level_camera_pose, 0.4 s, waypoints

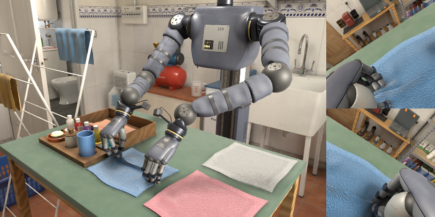R -168 471 893, 8 99 -12, -65 -4 -76, 0, tips 16 34 123, 21 47 125, 4 50 123, -12 47 121, -28 49 109. L -34 487 784, -13 99 6, 65 4 76, 28, tips 15 -26 124, 21 -69 125, 4 -68 125, -13 -69 122, -27 -71 110. Base. Camera 507, 0 32 95, 100 1 0
R458618473508599488435496424000t500500500i500500500m500500500r500500500l500500500 L491622446487599506565504576028t500500500i500500500m500500500r500500500l500500500 B500500500

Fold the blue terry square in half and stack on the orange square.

Rt504533484i498481490m501495497 L491623446487599506565504576029t500501500m500500501l499501500
